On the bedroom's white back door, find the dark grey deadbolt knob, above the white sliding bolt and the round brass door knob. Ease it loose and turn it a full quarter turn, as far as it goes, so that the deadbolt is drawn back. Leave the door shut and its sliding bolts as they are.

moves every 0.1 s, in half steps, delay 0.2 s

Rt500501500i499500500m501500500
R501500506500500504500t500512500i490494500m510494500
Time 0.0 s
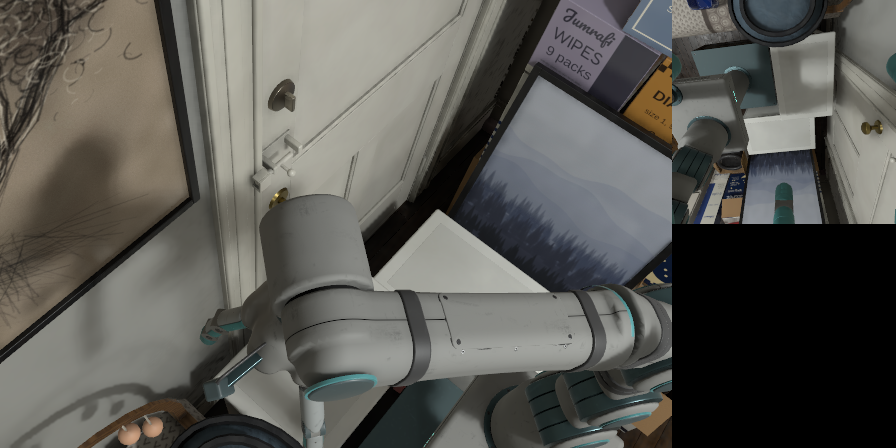C560 R503678307499600501477499597184t500394679i591553679m409553679e602651309

R502502516501498510500
R504506535500496520500t500510499i491495499m509495499
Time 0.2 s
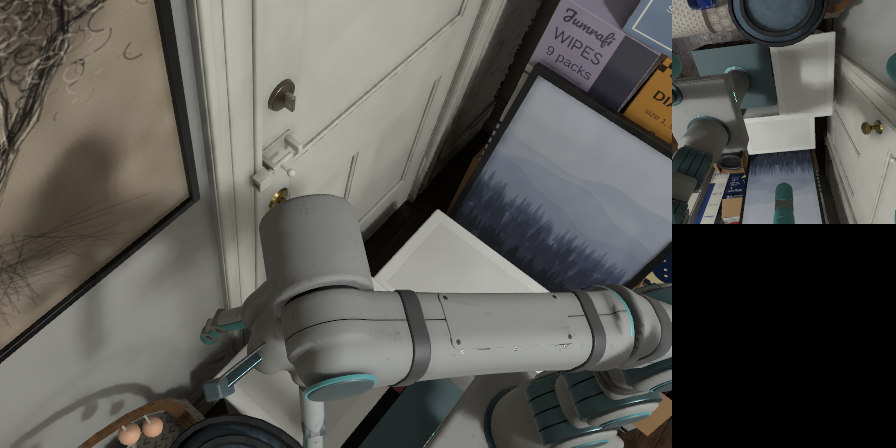C560 R503678307498600501477499597184t500398679i588551680m412551680e603651309

R503514555500496530500t500507499i491495499m509495499
R505520571499498540500t500506500i490494500m510494500
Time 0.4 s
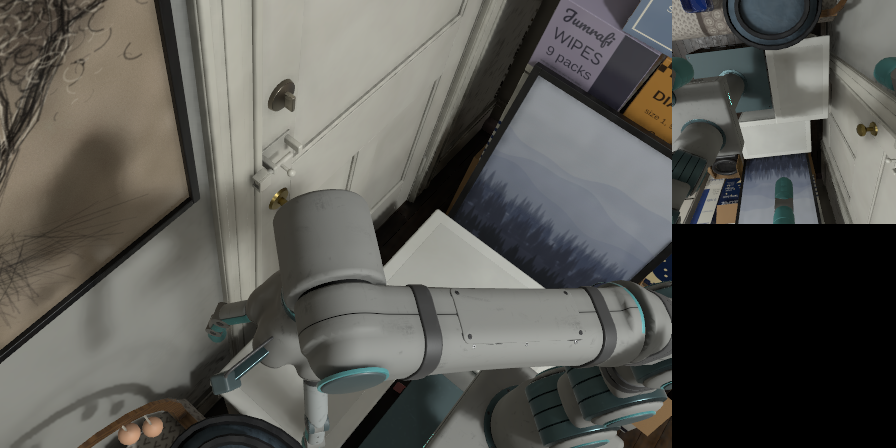C560 R503679309494600501476498597169t500406679i582547679m418547679e605651310

R504528583499500544500t500506500i490494500m510494500
R503534591498504548500t500506500i489494500m511494500
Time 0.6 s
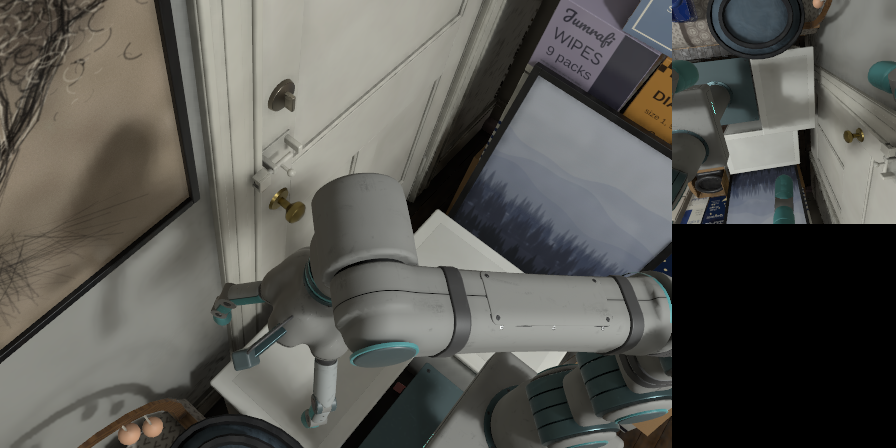C560 R503681318477597500475494597154t500411679i574543679m426543679e620650312

R504544597498508550500t500507500i490494500m510494500
R506548601498512550500t500508500i490494500m510494500
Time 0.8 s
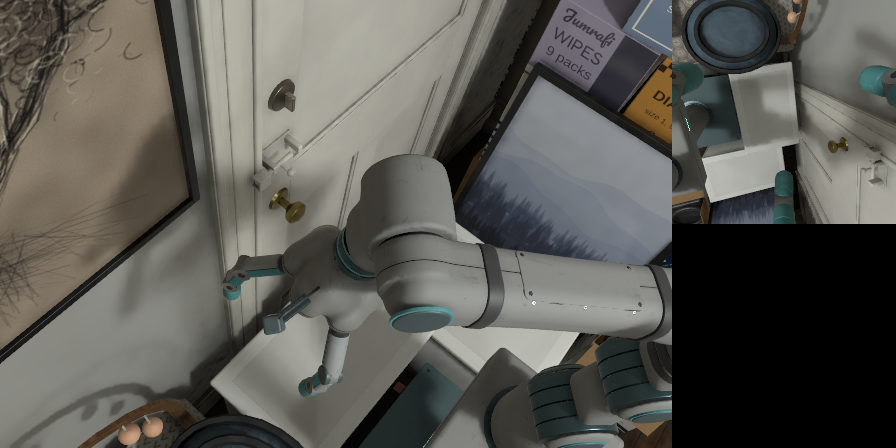C560 R503684325465594499476492597145t500414679i570540679m430540679e626650313

R508548600498516548500t500509500i489494500m510494500
R510548598497518544500t500509500i490494500m510494500
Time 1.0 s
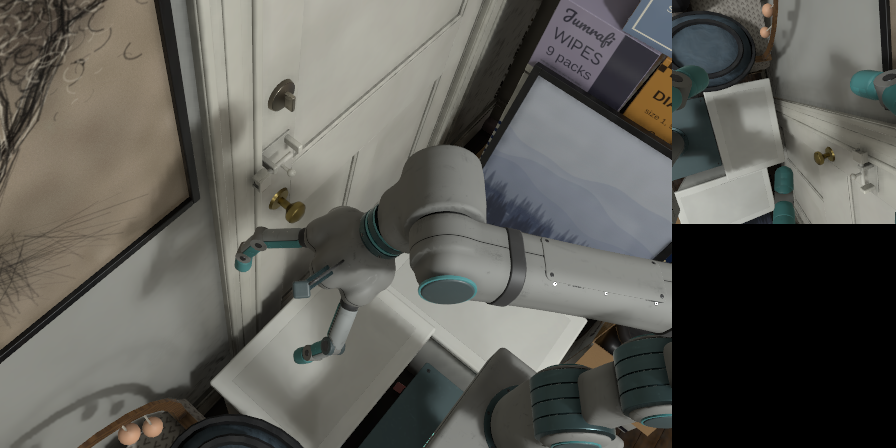C560 R503689336448585499481490598132t500418679i563537679m437537679e638652311

R512546596497522542500t500509500i490494500m510494500
R515542594499526540500t500509500i490494500m510494500
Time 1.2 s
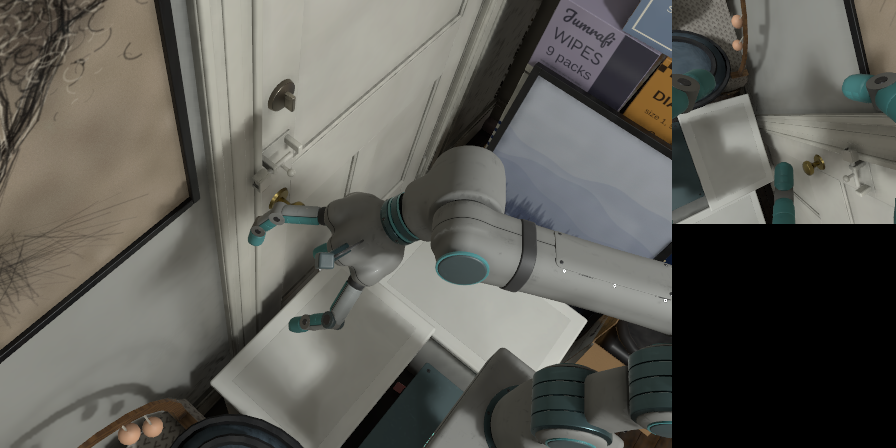C560 R503694347434575501489489599119t500424679i557533679m443533679e646655306

R519536589499528538500t500509500i490494500m510494500
R522532585498528536500t500512500i490494500m510494500
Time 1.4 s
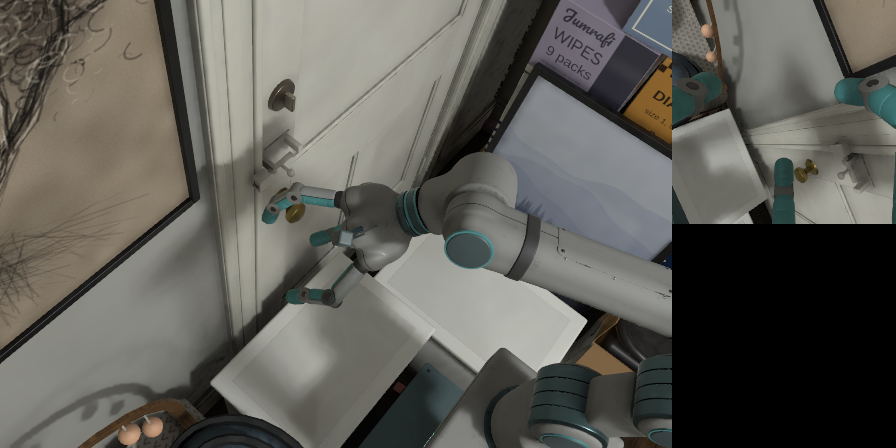C560 R504698358423564506499489599106t500430679i551530679m449530679e649657300

R524526584500530534500t500512500i489494500m511494500
R526518580500530530500t500512500i489494500m511494500
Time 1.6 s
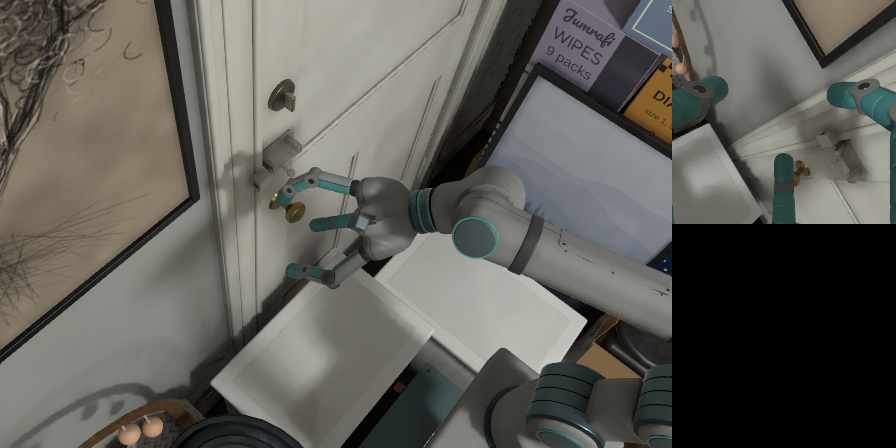C560 R506702367416552514511491599093t500436679i545526679m455526679e650658295

R529512576501530528500t500512500i489494500m511494500
R527506574503530527500t500512500i489494500m511494500e475516475
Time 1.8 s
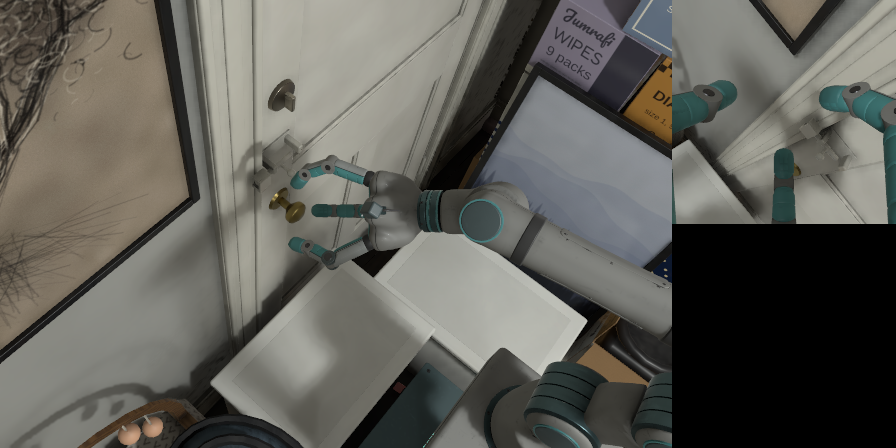C560 R508704377412541524523493597077t500444679i539522679m461522679e649659291

R523502571505530525500t500512500i495497500m505497500e472522480
R521498573507530523500t500512500i496497500m504497500e467522486
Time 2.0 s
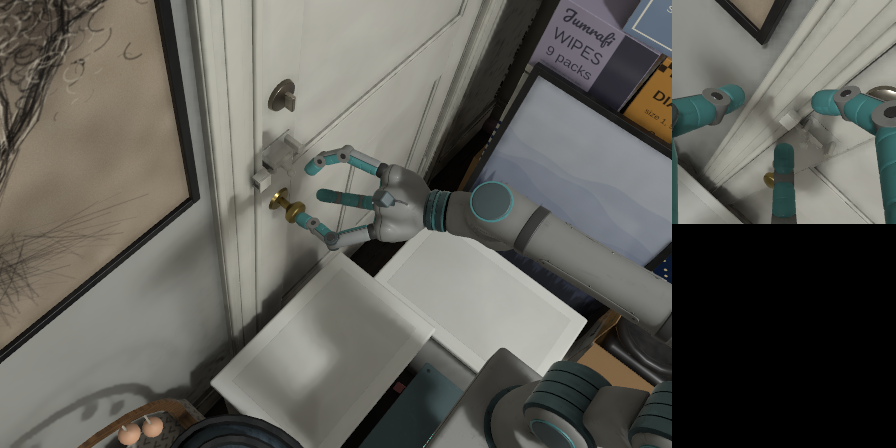C560 R511704385411532534534496594062t500452679i532519679m468519679e646659287

R516496568507526521500t500512500i498499500m502499500
R508492565508522519500t500503498i492496497m508496497
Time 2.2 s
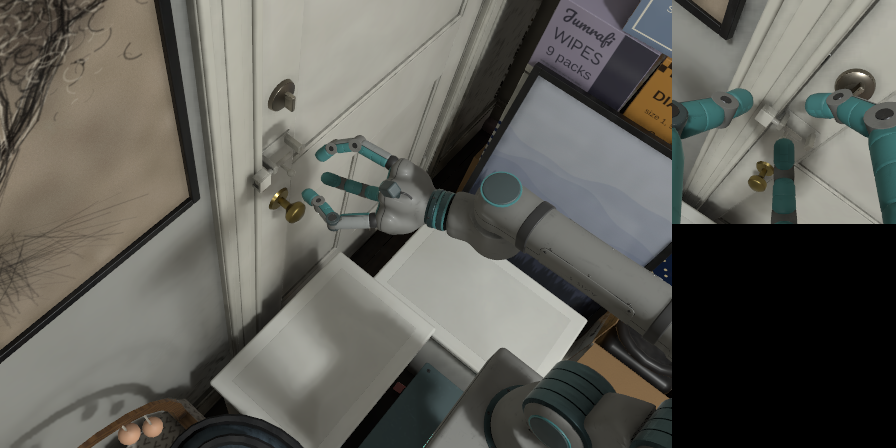C560 R514704394413523544545498589051t500460679i528516679m472516679e643662285

R501492561508520517500t500502500i499500500m501500500
R492492551508516513500t500503499i496498498m504498498
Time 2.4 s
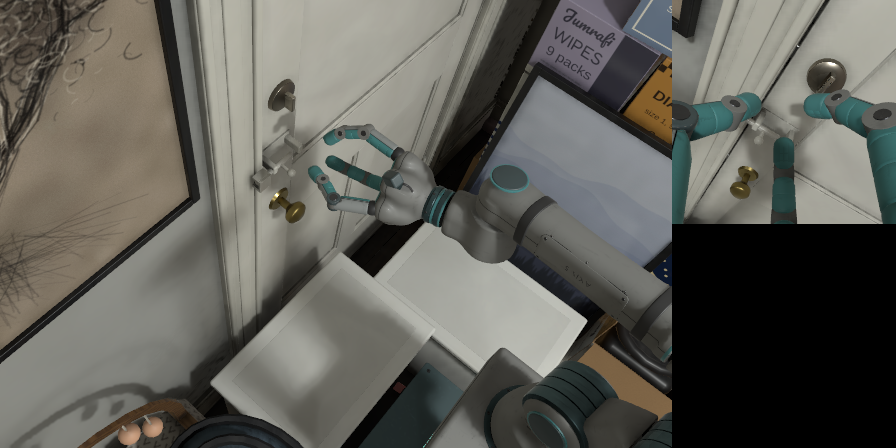C560 R516704402416515553553499585043t500467679i527515679m473515679e639664285

R483494542507512511500t500509497i492495496m508495496
R480496534507510509500t500501501i502501501m498501501
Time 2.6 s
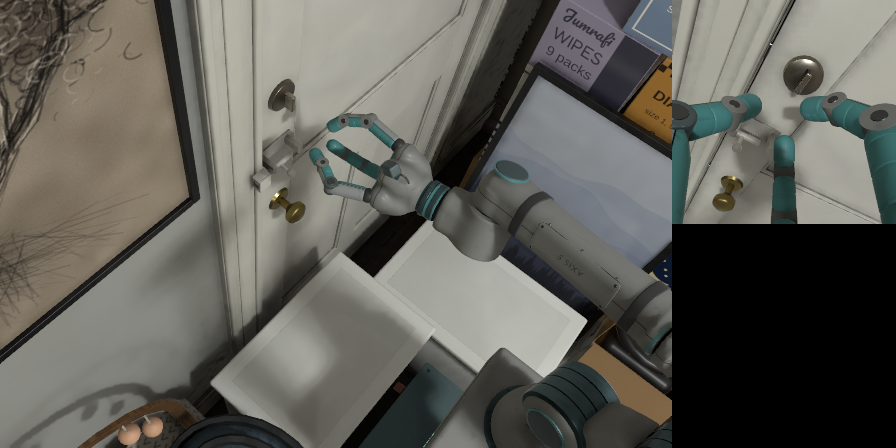C560 R515703408420509559559500580040t500467678i524514678m476514678e635666286

R481498526505506507500t500499502
R482498518505504505500
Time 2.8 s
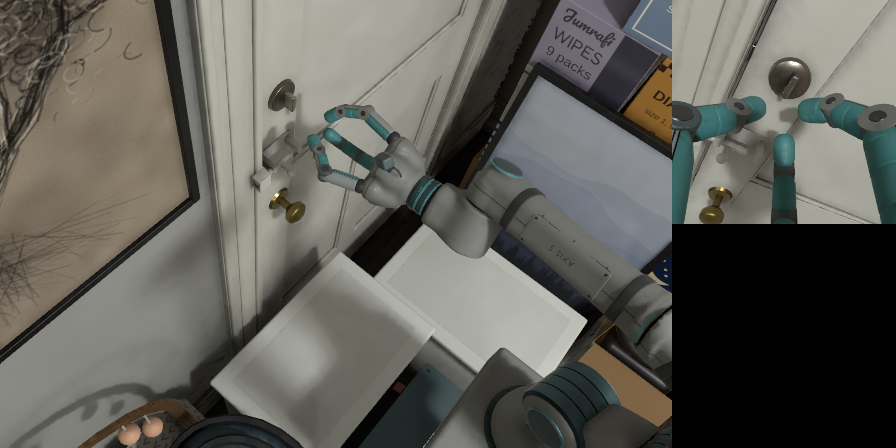C560 R513702413422505563563500578029t500472676i520512676m480512676e632668289

R487498510503502504500
R491498505
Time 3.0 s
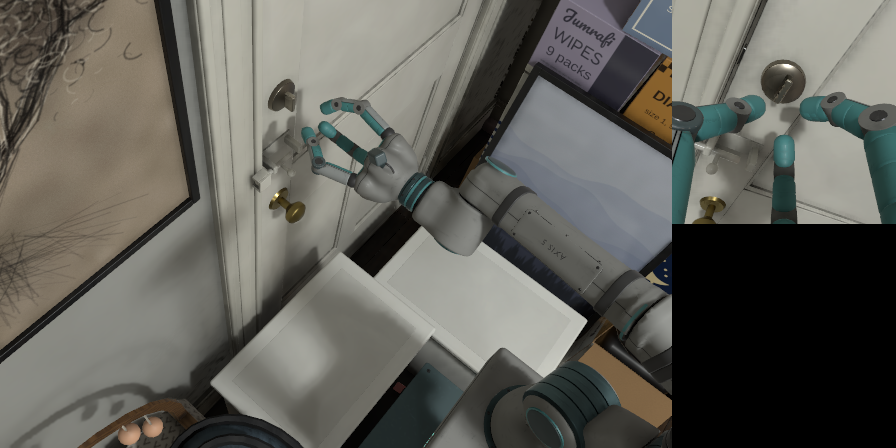C560 R512702416424502565565500576038t500470679i524514678m475514678e631670292

hold
Ri501500500
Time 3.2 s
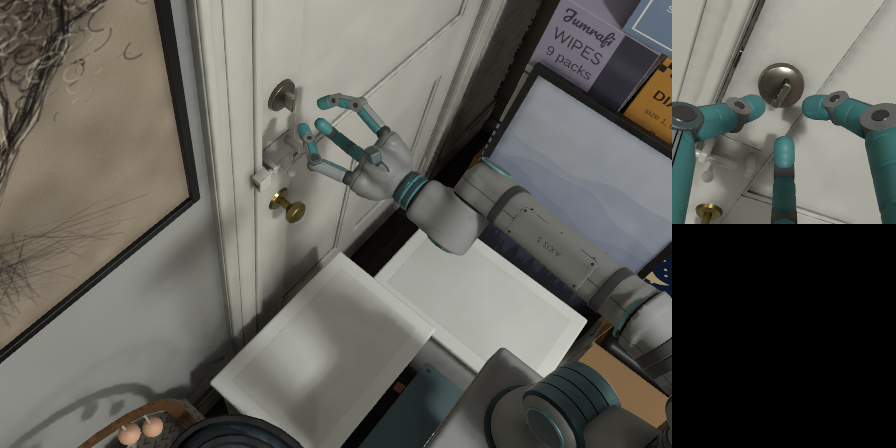C560 R510702417424500565565500576040t500470679i526515679m474515679e630671293

hold
hold
R489500511
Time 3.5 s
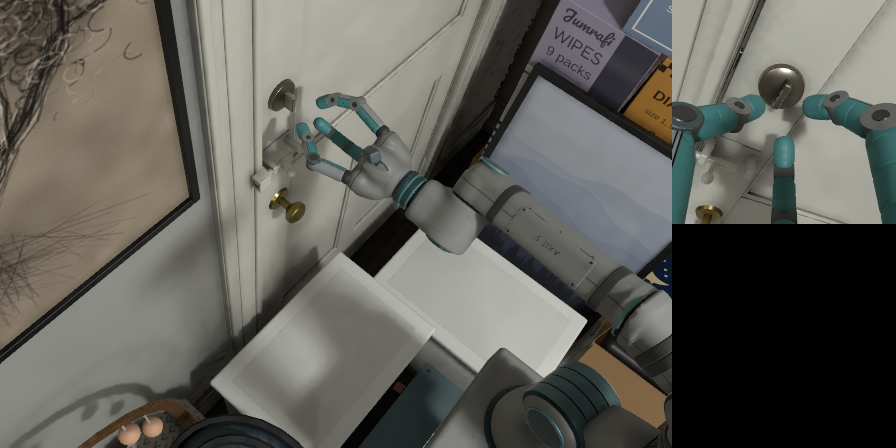C560 R510702417424500565565500576041t500470679i526515679m474515679e629671294

R475500523
R468500528
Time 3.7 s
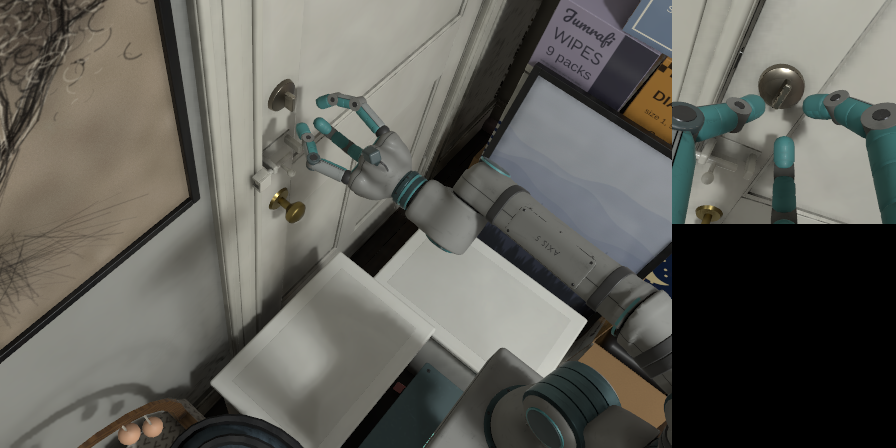C560 R510702417424500565565500576041t500470679i526515679m474515679e629671294

R468500528t500501500
R473500523t500504498i495497498m504497498
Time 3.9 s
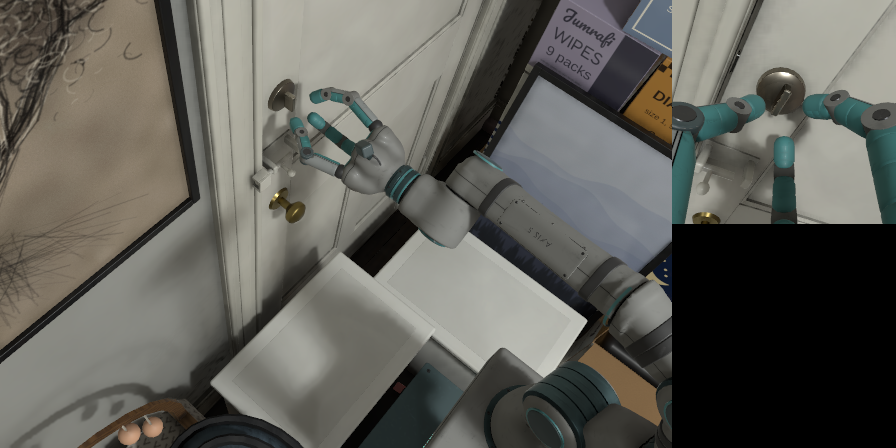C560 R506702421424500565565500576041t500470679i526515679m474515679e627671297

R480502518t500505500i496498500m504497500
R489498511t500505500i496498500
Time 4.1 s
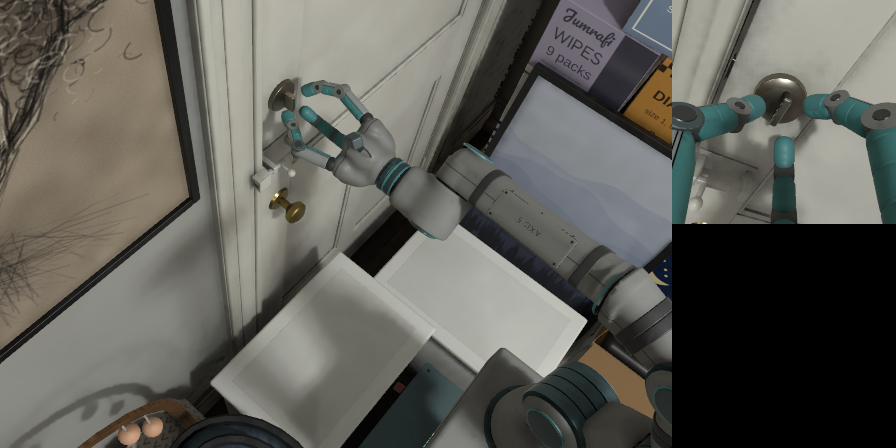C560 R503702424424500565565500576040t500470679i526515679m474515679e625670301

R493498505i497499501m503499501
Rt500505500i496498500m504498500
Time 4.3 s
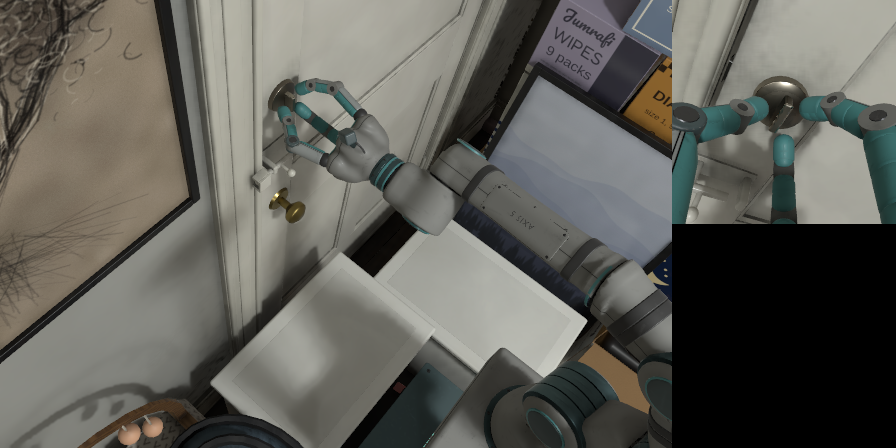C560 R501702425424500565565500576033t500474679i523513678m477513678e623670304

Rt500505500i496498500m504498500
Rt500505500i496497500m505497500
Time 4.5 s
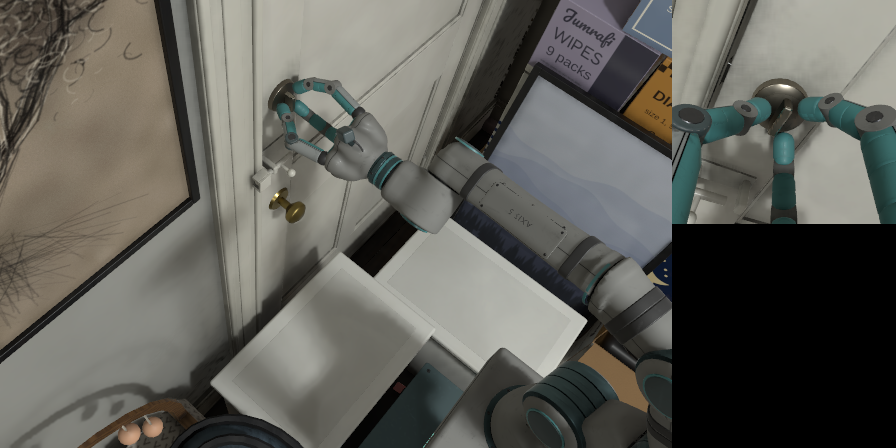C560 R500702426424500565565500576028t500477679i521512679m479512679e622670305

Rt500505500i496497500m504497500
Rt500505500i496497500m505497500
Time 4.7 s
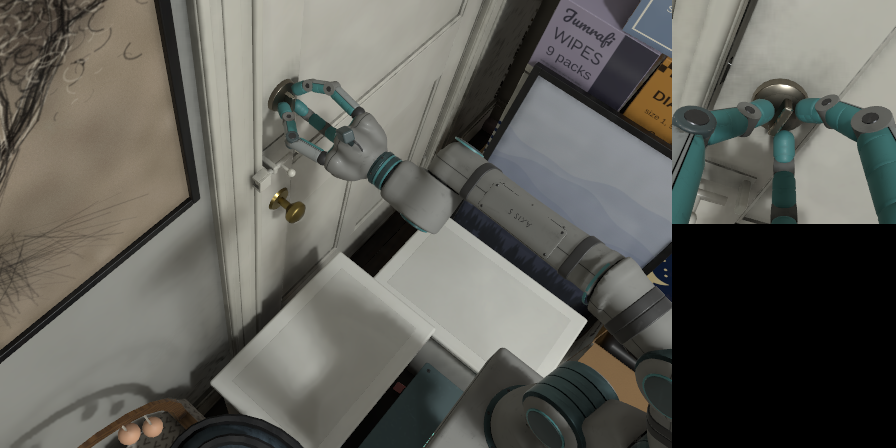C560 R500702426424500565565500576022t500480679i518511679m482511679e622670305

Rt500505500i495497500m505497500
Rt500499500i495497500m505497500
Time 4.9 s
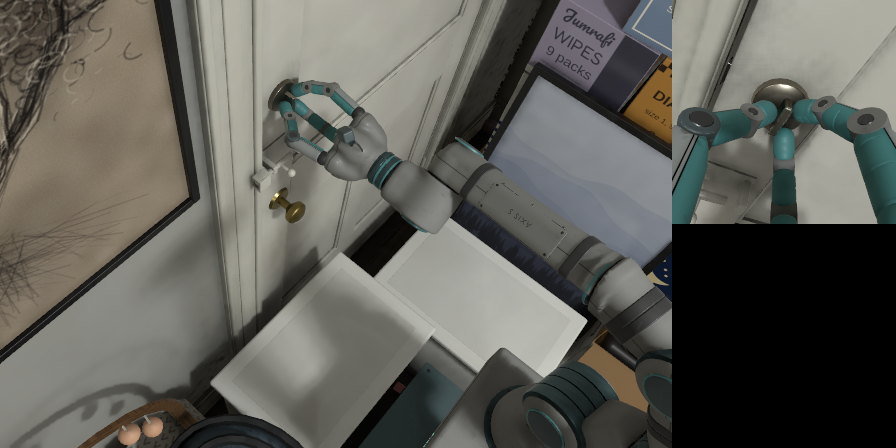C560 R500702426424500565565500576018t500482679i517510679m484509679e622670305

Rt500499499i500500499m506496499
Ri501500499m506496499
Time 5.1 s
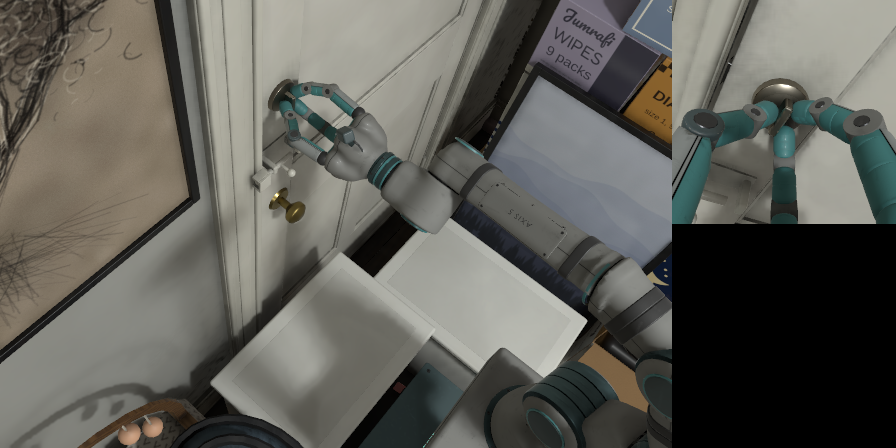C560 R500702426424500565565500576014t500483680i515509680m486509680e622670305

Rm506495498
Rm506495499
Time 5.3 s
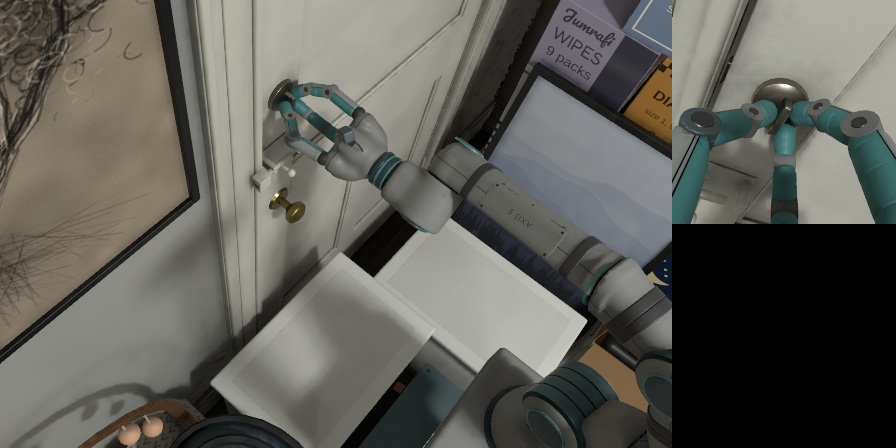C560 R501702426424500565565500576013t500482679i514509679m488508680e622670305

Rt500508496i490494494m511492492
Rt500516492i481489488m520487485
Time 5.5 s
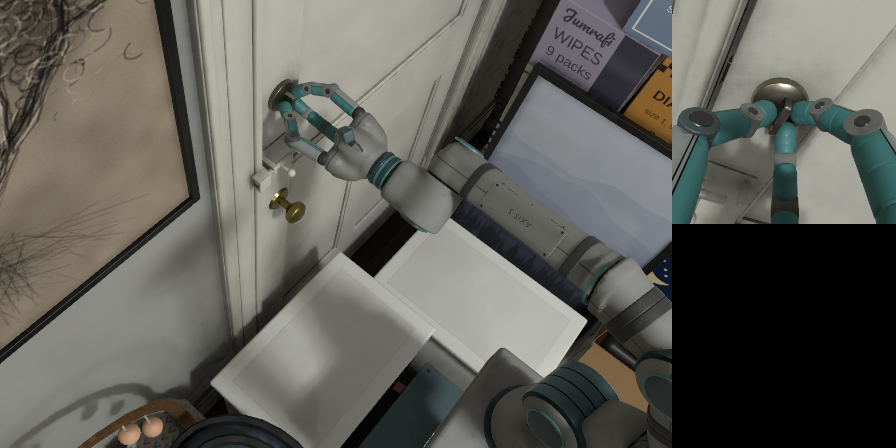C560 R501702426424500565565500576012t500481679i515509679m490507681e622670305

Rt500521488i476485482m525483478
R500498500498500504500i480487485m521483481
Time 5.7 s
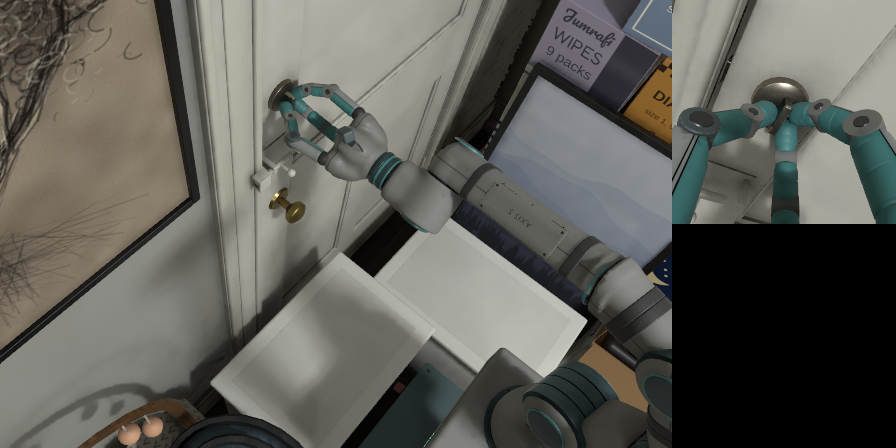C560 R501702426424500565565500576007t500483678i511507677m494507679e622670305

R500498500493500507500t500520488i481487486m521483481
R500498500484500514500i480487485
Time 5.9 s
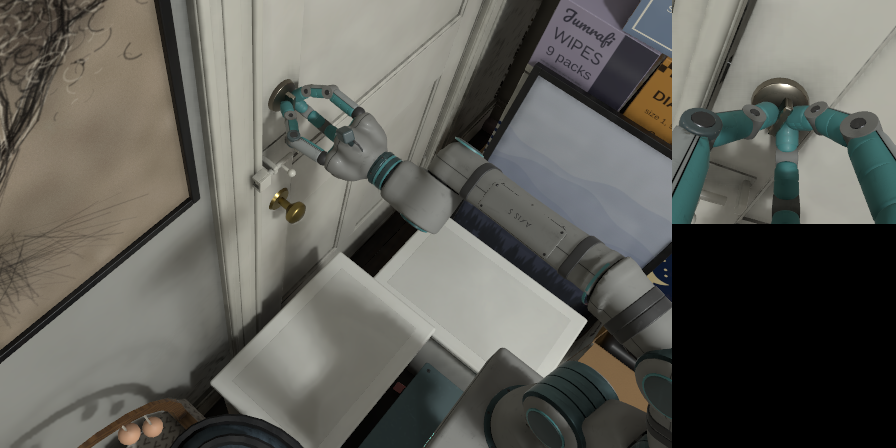C560 R500702426424500565565501576004t500484678i509507676m495507678e622670305

R500500500475500521500m520483482
R500500500466500528500
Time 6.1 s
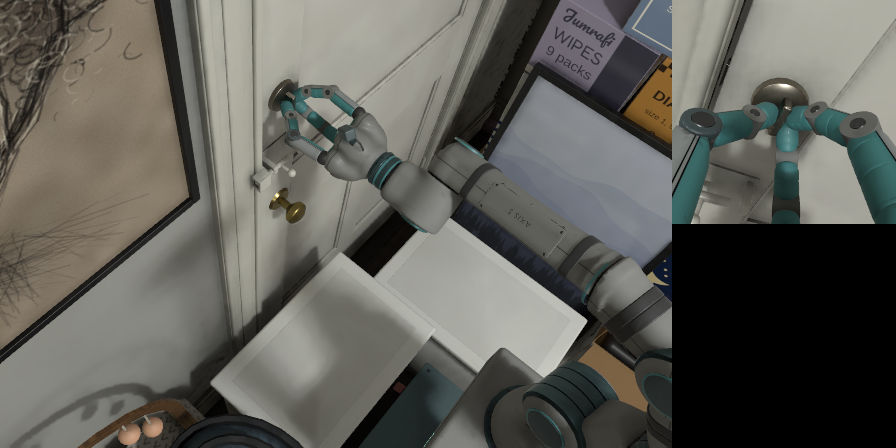C560 R500702426424500565565506576004t500484678i509506676m495507678e622670305

R500500500459500535500
R500500498453502541500
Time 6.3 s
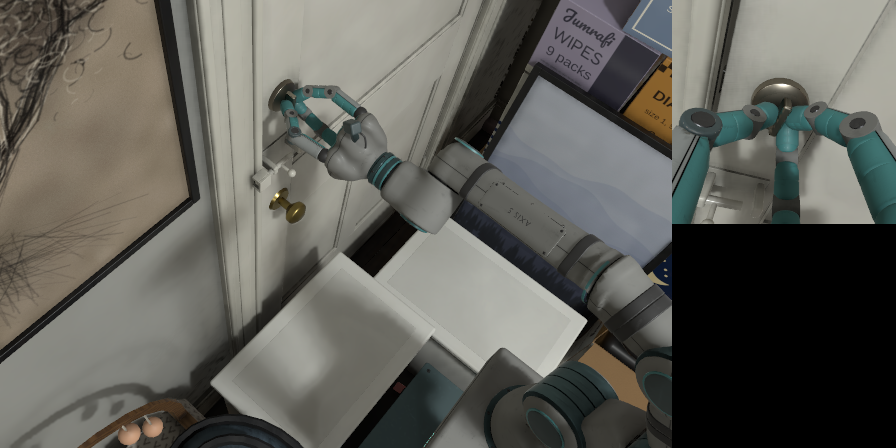C560 R500702426424500565564520574004t500484678i509506676m495507678e622670305

R500500498448502546500
R500500500446500548500
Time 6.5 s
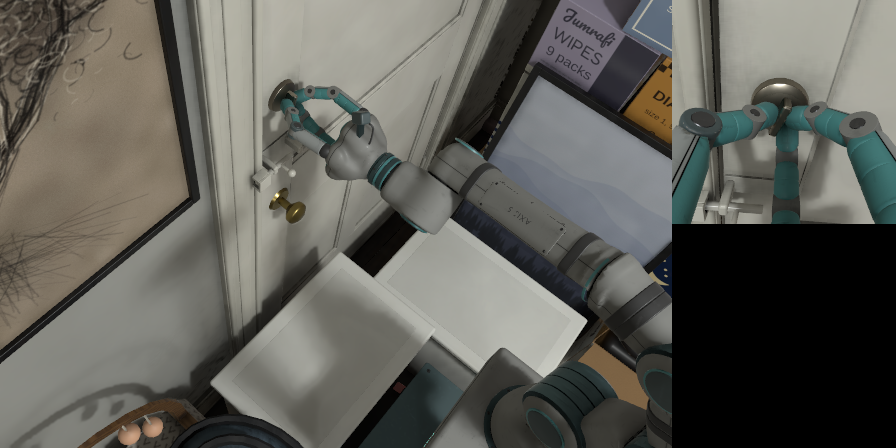C560 R500702426424500565558547567004t500484678i509506676m495507678e622668306

R498500500444500548500
R498500500444500548500
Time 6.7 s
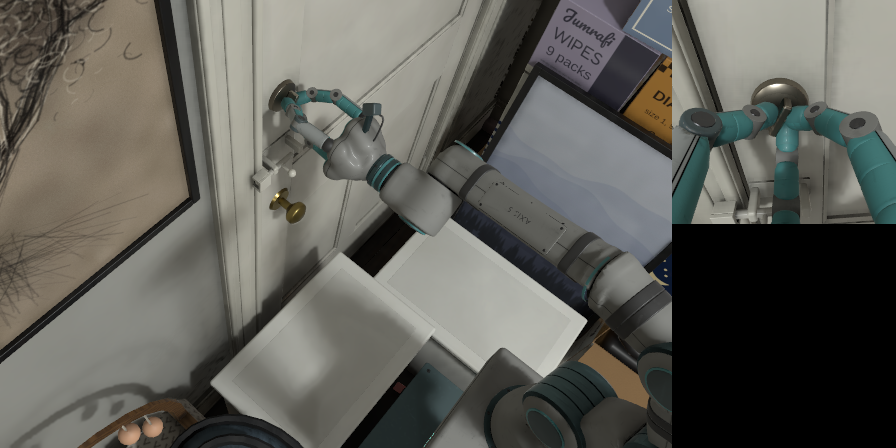C560 R500703425424500565547569555004t500484678i509506676m495507678e621667306

R500500500446500548500m519482483
R500500498448500546500
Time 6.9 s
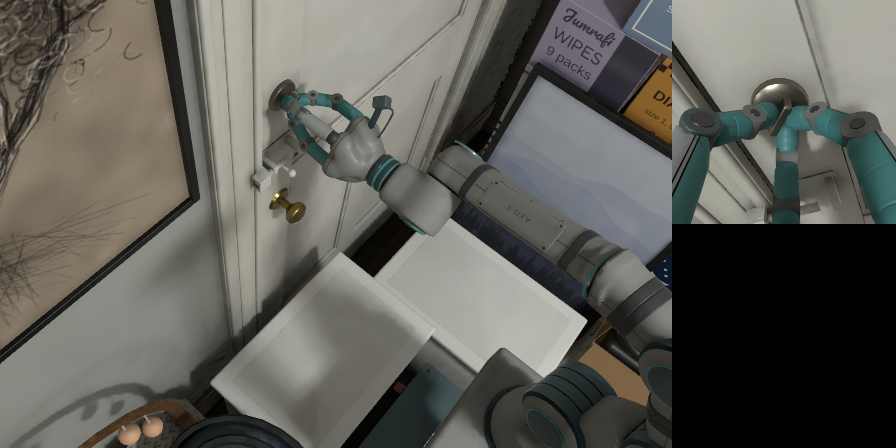C560 R500703425424500565533587538004t500484678i509506676m495507678e621665306

R500500498450500542500
R500500500457500535500
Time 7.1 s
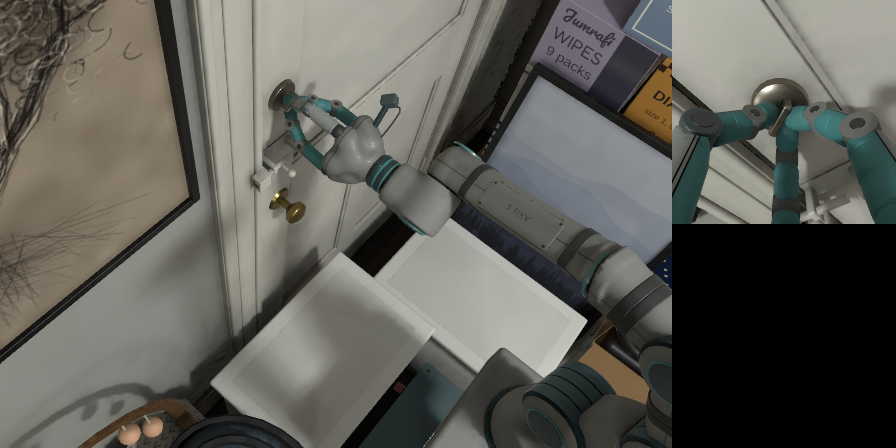C560 R500703425424500565516597519004t500484678i509506676m495507678e621664307

R500500500466500528500
R500500500477502519500
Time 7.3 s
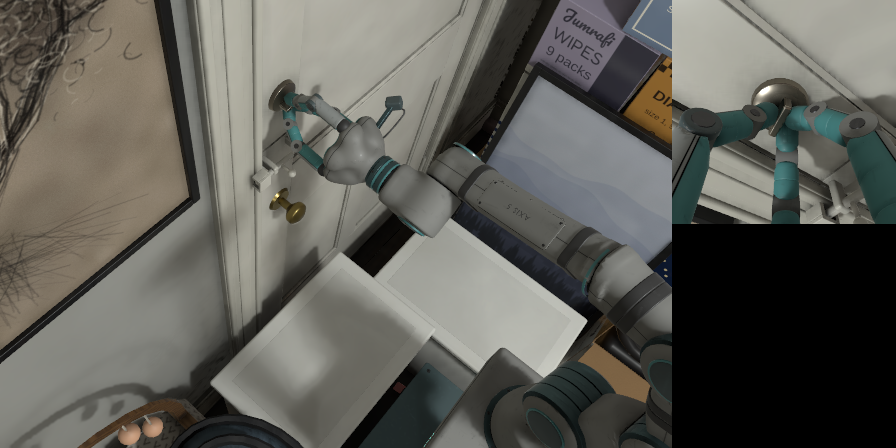C560 R500703425424500565502600503004t500484678i509506676m495507678e621663307

R500500502487502510500
hold
